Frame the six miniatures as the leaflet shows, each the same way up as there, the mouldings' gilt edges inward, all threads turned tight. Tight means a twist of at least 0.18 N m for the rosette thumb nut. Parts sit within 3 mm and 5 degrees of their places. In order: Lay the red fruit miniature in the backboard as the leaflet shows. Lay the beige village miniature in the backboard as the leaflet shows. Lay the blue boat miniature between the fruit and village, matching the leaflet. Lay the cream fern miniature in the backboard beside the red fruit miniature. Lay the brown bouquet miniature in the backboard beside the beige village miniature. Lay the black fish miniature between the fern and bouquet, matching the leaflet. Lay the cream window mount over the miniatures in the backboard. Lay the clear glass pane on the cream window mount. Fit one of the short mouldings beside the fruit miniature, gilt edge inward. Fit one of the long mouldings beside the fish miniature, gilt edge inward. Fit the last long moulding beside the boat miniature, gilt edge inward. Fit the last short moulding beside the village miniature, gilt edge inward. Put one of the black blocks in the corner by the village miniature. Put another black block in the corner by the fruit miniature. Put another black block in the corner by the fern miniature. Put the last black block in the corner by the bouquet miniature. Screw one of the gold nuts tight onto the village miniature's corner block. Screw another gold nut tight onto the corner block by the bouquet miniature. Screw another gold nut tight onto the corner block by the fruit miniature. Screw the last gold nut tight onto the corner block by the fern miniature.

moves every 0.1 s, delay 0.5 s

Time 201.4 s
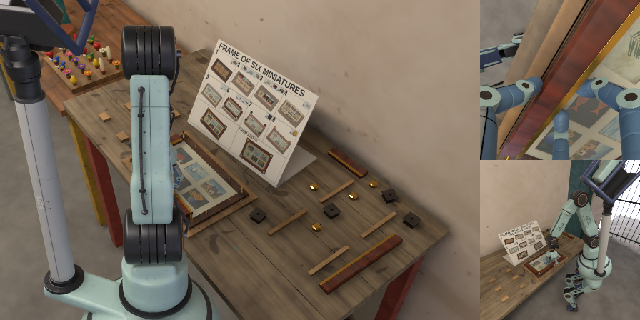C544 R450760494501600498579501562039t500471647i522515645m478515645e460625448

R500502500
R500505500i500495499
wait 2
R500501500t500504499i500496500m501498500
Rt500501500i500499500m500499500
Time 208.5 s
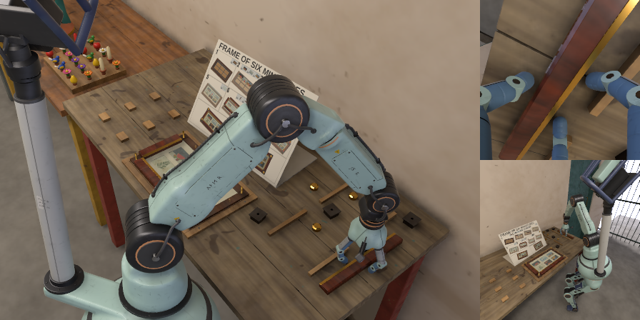C544 R582766431500600500442500581060t500463647i534519647m467519647e520643429

hold
hold
R500501500m502495499
Ri498496500
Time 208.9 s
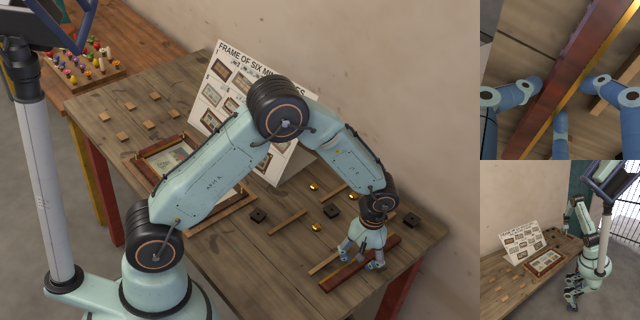C544 R582766431500600500442500581044t500470647i526516647m474516647e520643429

R500496500
R500487500
R499473501500499500500
R496459502500497500500i499495499m502495499
R485461508500490500500
R469475518500479500500
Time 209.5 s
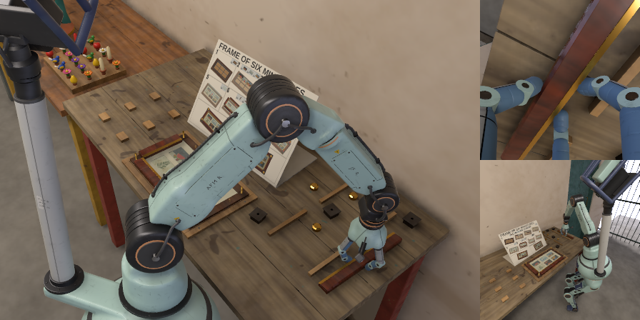C544 R582766431500600500441500581041t500471647i524515646m477515646e520643429

R457489526500471501500
R452496528500467501500
R452499528500466500500
R452500528500467500500i500496499m501495499
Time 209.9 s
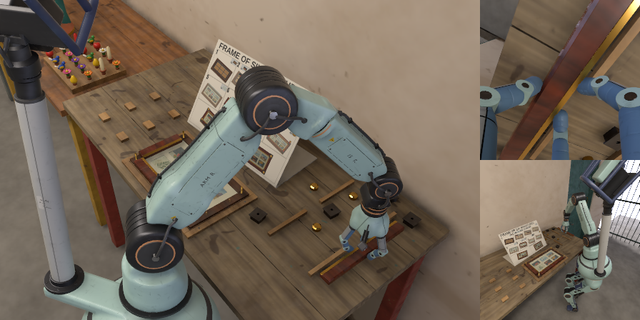C544 R581753432501600500438501579041t500470647i524515646m477514646e514637428

R453500528500468500500
R453499529500469500500
R453499530500471500500
R453500532500473500500
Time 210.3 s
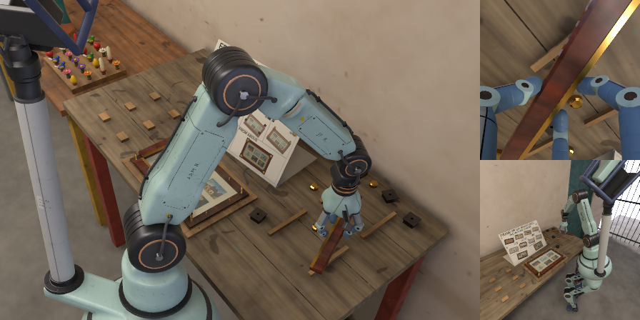C544 R562748443501600500411501545041t500470647i524514646m477514646e500629431

R455500533500476501500
R457500534501479501500
R457499536501482501500
R458499538501484501500
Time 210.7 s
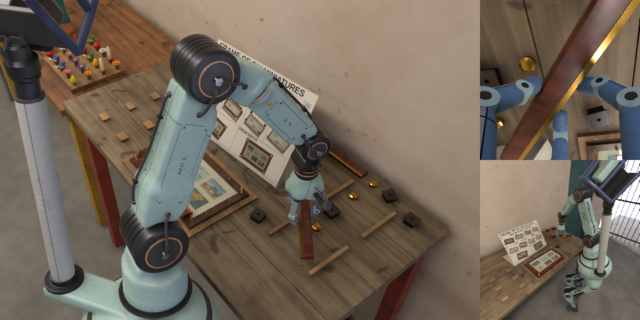C544 R542748456502600499400502498041t500470647i524514646m477514646e486624433

R460500539500487501500
R461500540500490501500
R462500542501493501500
R462500543501495501500
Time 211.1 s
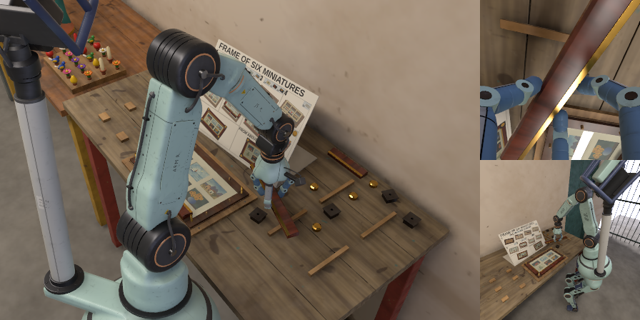C544 R523748471502600500407502464041t500470647i525514646m477514646e477621434

R464500542501497501500
R464500542501497501500
R465503541501497501500
R467508539501497501500
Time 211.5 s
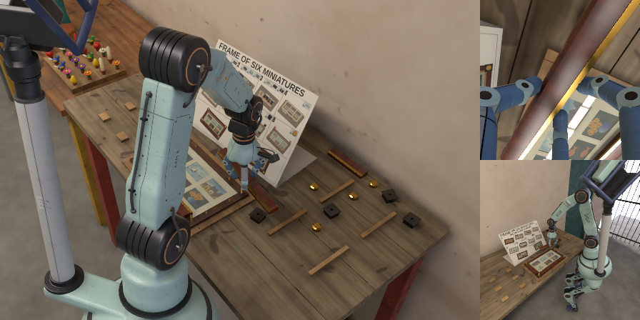C544 R505748489502600500415502447041t500470647i525514646m477514646e473622438

R476514530500498500500
R488520516
R496518506501500501500
R500509501
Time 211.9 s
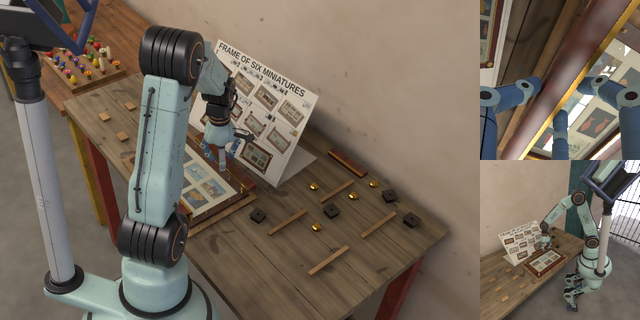C544 R490748507502600500419502441041t500470647i525514646m477514646e471625446

hold
hold
hold
R500504499
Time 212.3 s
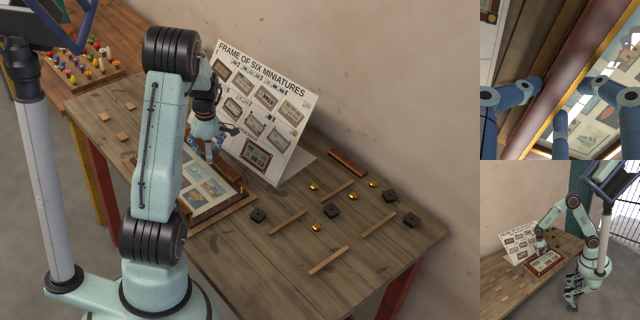C544 R481755518502600500421502439041t500470647i525514646m477514646e469630456

R501507498
R501507499
R500506500
R500505500
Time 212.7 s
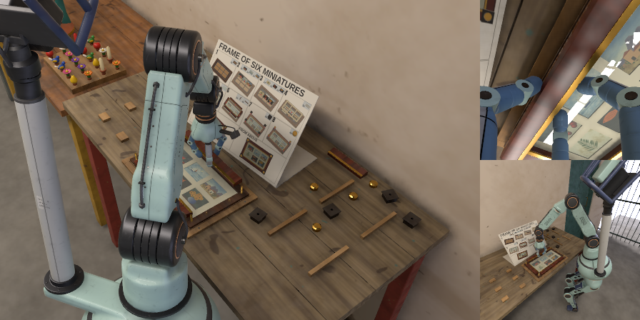C544 R482756518502600501421502439041t500470647i525514646m477514646e470631458

R500503500
R500502500
hold
hold
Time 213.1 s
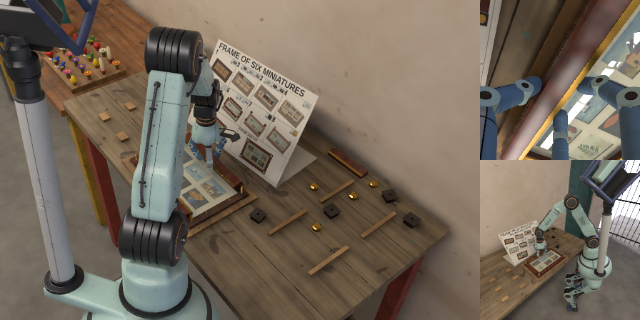C544 R482759517501600501421502439041t500470647i525514646m477514646e470632459

R500499500
hold
hold
R500502500
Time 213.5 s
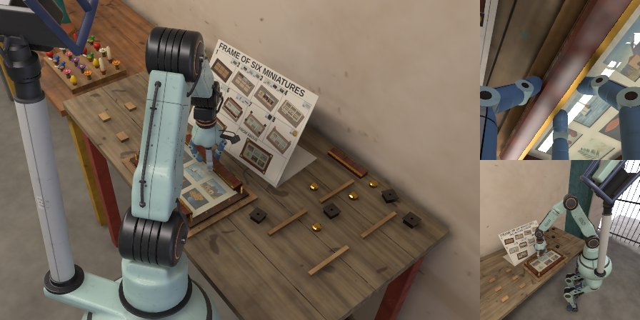C544 R482761517502600501421502439041t500470647i525514646m477514646e470633460

R500505500
hold
R500501500
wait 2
R500501500t500504499i500498500m500498500
Rt500499500i499500500m501500500
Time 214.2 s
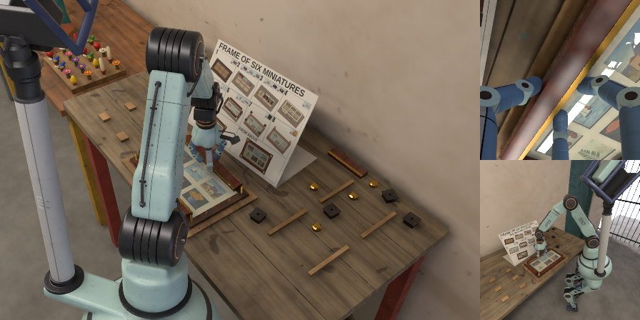C544 R482761517502600501421502439041t500470647i524514646m477514646e470633461

Rt500498500i502501500m498501500
Rt500496500i504502500m496502500
hold
hold
Ri503501500m497501500
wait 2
Ri502501501
hold
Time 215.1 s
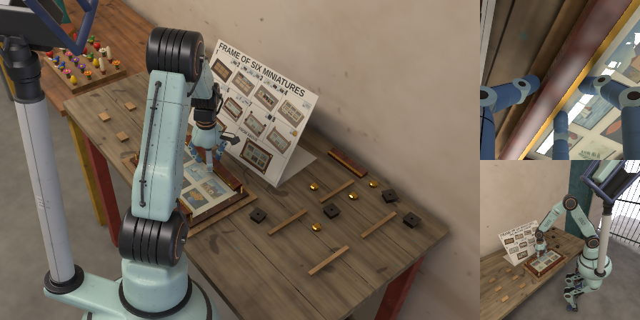C544 R482762517502600501421502439047t500466647i526516646m475516646e470633461

hold
R502487499500502500500t500503499i499499500m501499500
R506474496500507500500t500507498i494496499m506496499
R518470487500522500500t500510497i488493496m511493497
R532476478500538500500t500510497i488493496m512493496
R541486472500549500500t500496502i504503502m495503502
R543496469499553501500m491505503
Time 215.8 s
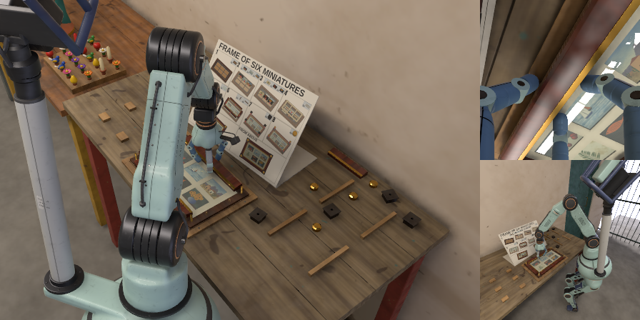C544 R482761517501600500421501439051t500466647i529517646m472517646e470633461

R545500468499554501500
R545500469499555500500
R545501468499555500500t500499500
R545501469499554500500i501500500
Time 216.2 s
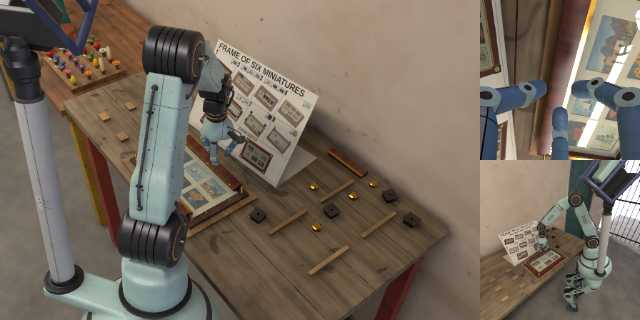C544 R492750510502600501403502476027t500476644i518510643m482510643e471627451

R544501469500553500500
R545501470500553499500
R548501472499554499500
R551501476500554500500
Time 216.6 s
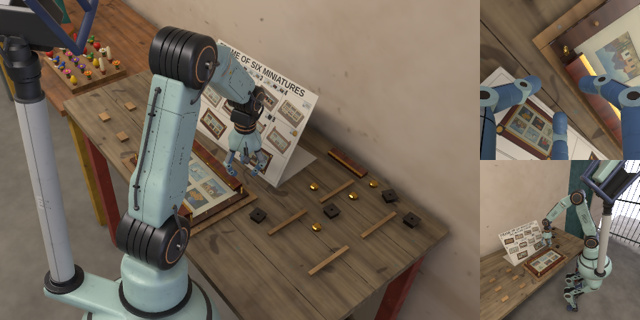C544 R511749496500600500417500556047t500468647i527516647m473516646e476625445

R554502486501549499500
R556502496501544499500
R555503507502535498500
R555504517502527497500
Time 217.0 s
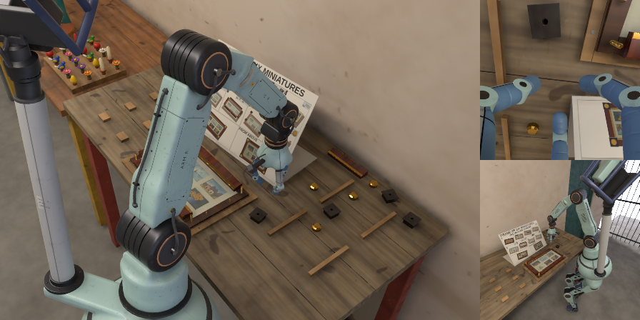C544 R530750482500600500484500599048t500468647i528516647m473516646e482626442

R550504527503518497500
R547504534503511497500
R546504537503508496500
R544504538503506496500
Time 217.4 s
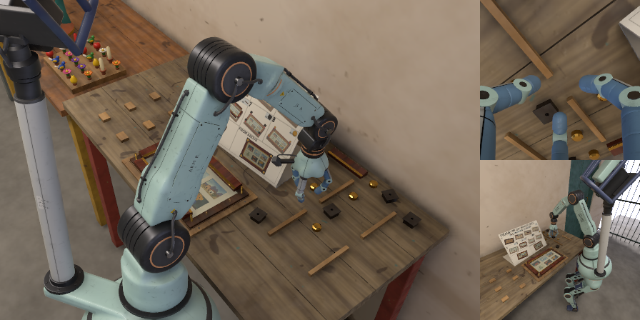C544 R554750476500600502553498585048t500468647i528516647m473516646e494630442

R542504540503504496500
R537504542503504496500
R520503543502503497500
R503502544502501498500
